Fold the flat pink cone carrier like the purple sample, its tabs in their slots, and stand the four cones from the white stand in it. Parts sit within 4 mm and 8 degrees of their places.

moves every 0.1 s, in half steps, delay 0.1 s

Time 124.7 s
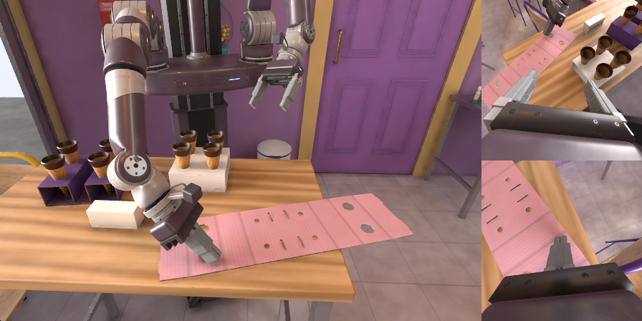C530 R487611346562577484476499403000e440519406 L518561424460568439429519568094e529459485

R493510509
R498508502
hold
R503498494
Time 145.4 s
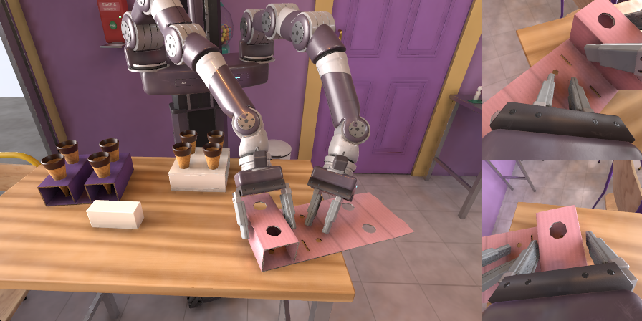C530 R515606355518576438404499471090e465524436 L542609364464576446417500556030e544514441

R457496491 L523444507500480500500
R446496487e478474483 L535462510500470500500e502470504
R442498485e475474481 L546478510500464498470e503470512
R441498483 L550488512502462498500e503476510
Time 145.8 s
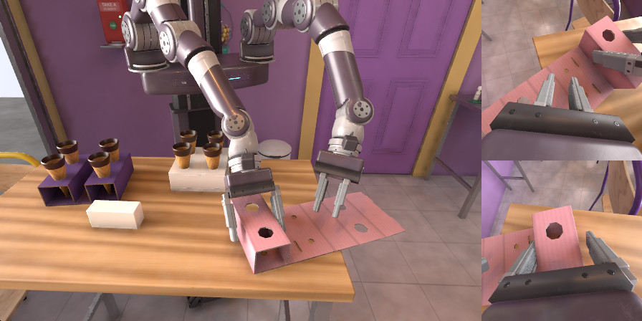C530 R506606353518576438404499471090e461520434 L548600365473576441409500541028e545505444

R443496483 L550490512502462498500
R454484490500500500500 L550492512500462498500
R471464496 L550488512500462496500
R488438500 L550488514500462496500
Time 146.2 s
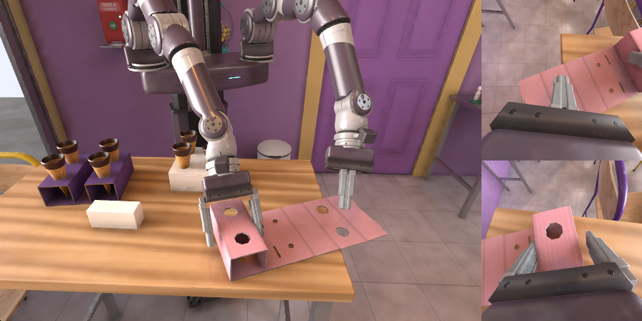C530 R496603350519576438404500471090e456515433 L559598367491576436401501515000e545500446

R500422502500498500500 L550490516500460498500
R523430509500488500500 L554494515500460498500
R546456516500478500500e507468495 L555500517500462498500e501506506
R565484522500470500500 L557516517500468498500e507522505
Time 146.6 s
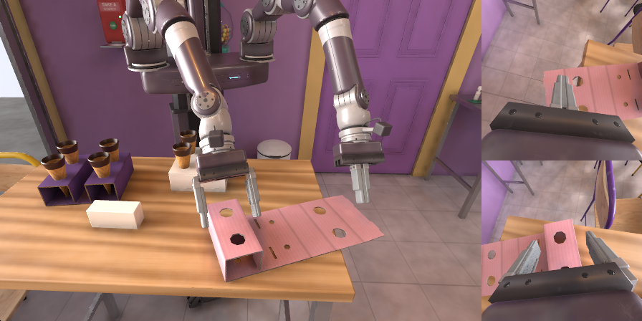C530 R498590351522576439406500465090e456503433 L571596370510576436401502487000e545500448

R574502525500464500460 L554532515502476498500e511540507
R576510527500462502460e522484481 L540532511502484498500e511542505
R578510526500462500460 L523524507
R582512528500458500460 L509514505
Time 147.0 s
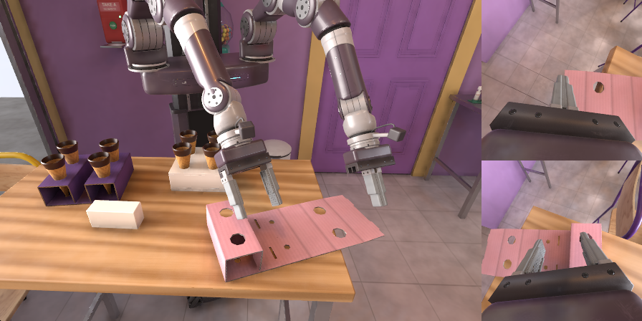C530 R513590355535576446417499444050e463500429 L580602372520577439404503472000e547507449

R581512532500458500460e555478455 L502504502
R583516538502456500483e536514483
R579514536502458500500
R577516533500460498500
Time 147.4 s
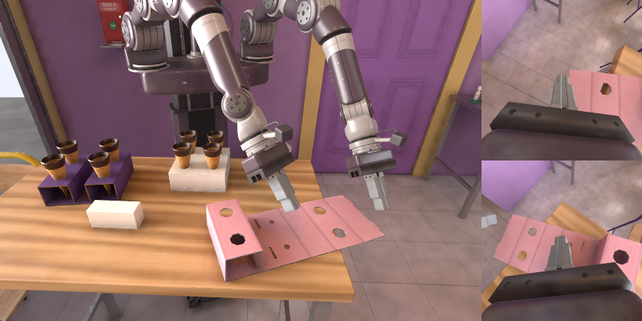C530 R531593360549576459437499423000e472499423 L581604372521577439404503472000e548507449

R577524533500462498500
R570536527500470500500
R561544523500478500500
R542538515500488498500
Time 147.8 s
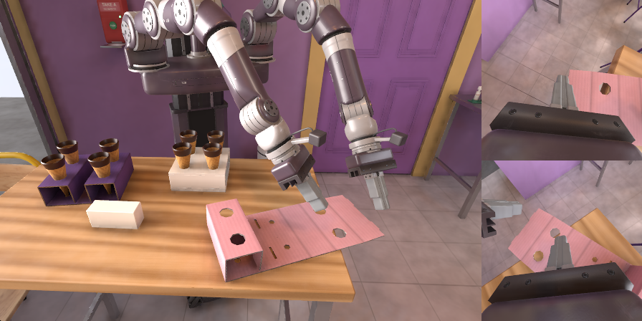C530 R546599367557577472457499410000e478511423 L581603372521577439404503472000e547507449

R523526509500494498500
R509512505
hold
hold
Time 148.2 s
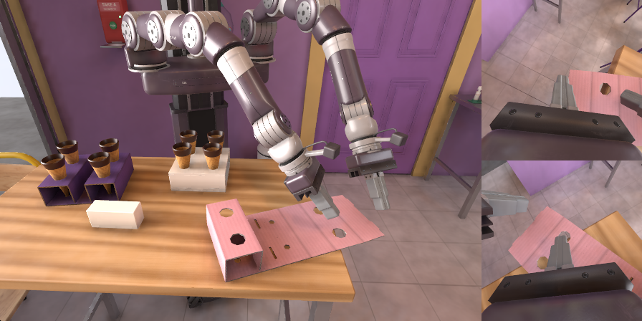C530 R551605368559577475461500408000e479517423 L581603372521577439404503472000e548507449

hold
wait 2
L494498501
R494496503
hold
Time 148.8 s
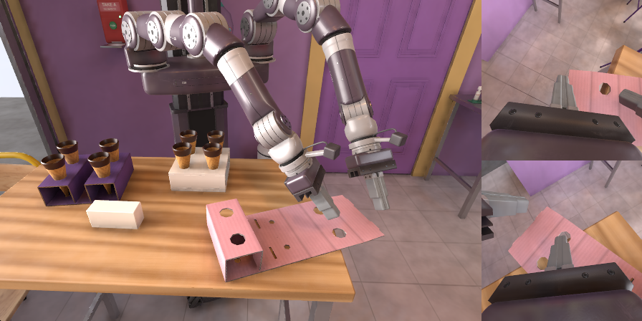C530 R551604368559577474461500408000e479517423 L581604372521577439404503472000e547508449

L496496502
hold
L496498502
R495510509500498500500 L495508511498498500500
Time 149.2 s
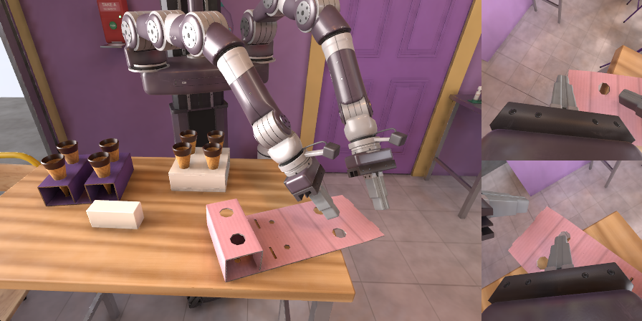C530 R551604368559577474461500408000e479517423 L581603372521577439404503472000e547507449

R496524513500496500500 L496520519498494500500
R496532515500494500500 L496528519500494500500
R495530511 L496528513500496498500
R495526507 L497524508
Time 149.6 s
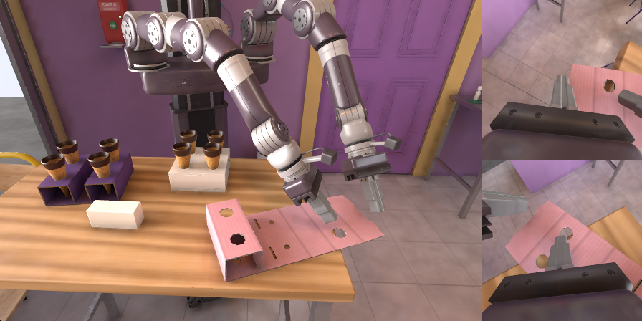C530 R551610370560577476464500407000e479522423 L581609375523576439405503468000e546513452

R497516504 L497516504500498500500
R496508502 L498508502
hold
hold
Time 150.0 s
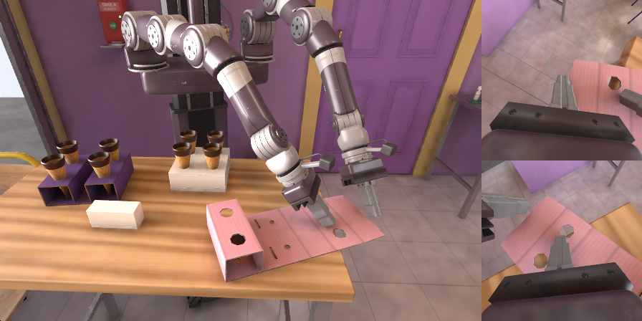C530 R551612370560576476464499407000e479524423 L580611376523576440405503467000e545516452

L498498500
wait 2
R497508504 L494498499
R497512504 L488500498
L486500498
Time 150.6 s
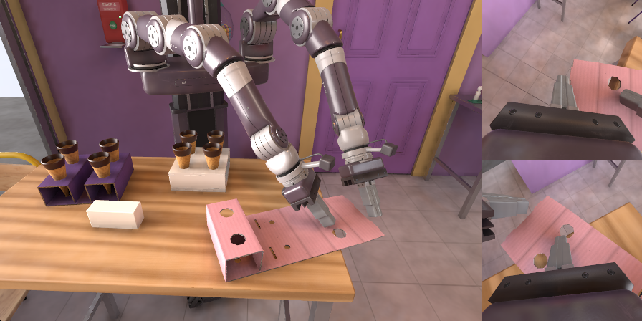C530 R551612370560576476464499407000e479524423 L580611375523576440405503468000e545516452

L488498498
L492492497
L496486499
L496480499
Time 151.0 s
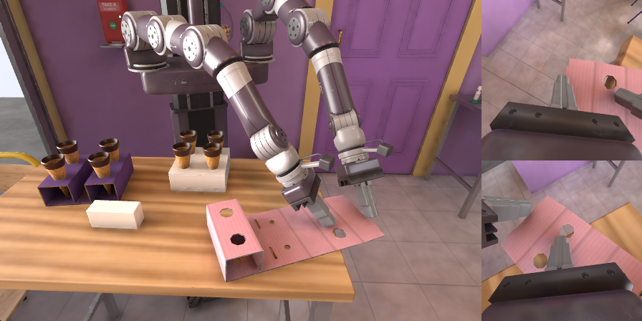C530 R551612370560576476464499407000e479524423 L578611375523576440406503467000e543516453

L494474499
L490472497
L487470496
L483472494
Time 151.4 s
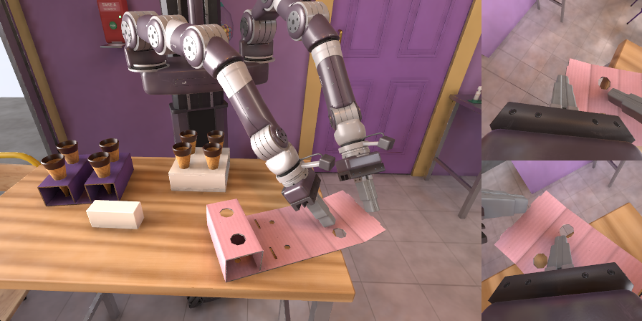C530 R551612370560576476464499407000e479524423 L577606375523576440406503467000e542511453

L479476493
L475480491498500502500
L470484490497500506500
R497512504 L466490488495502511500e497482488
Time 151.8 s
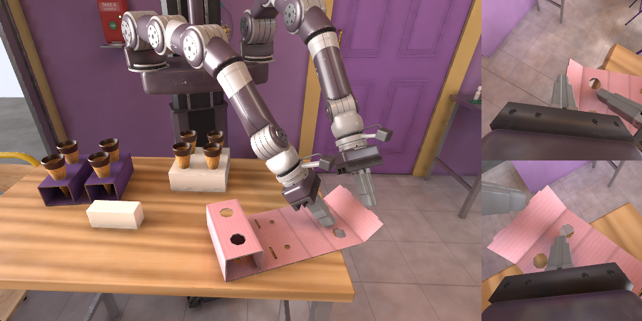C530 R551612370560576476463499407000e479524423 L573601373523576440406503467000e540507453

L462498487496502515500
L460504487496500517500
L465506490496500515500
L473502493496500513500
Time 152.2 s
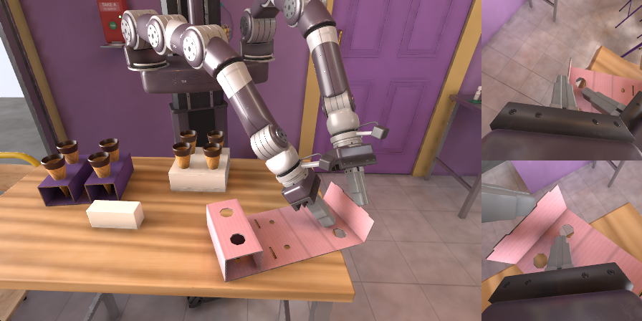C530 R550612370560576476463499407000e479524423 L567600371516576437406493467000e540504450

L486502498495500511500
L519502508496500513500
L557502521494502517500
R497502504 L567510524494502519500
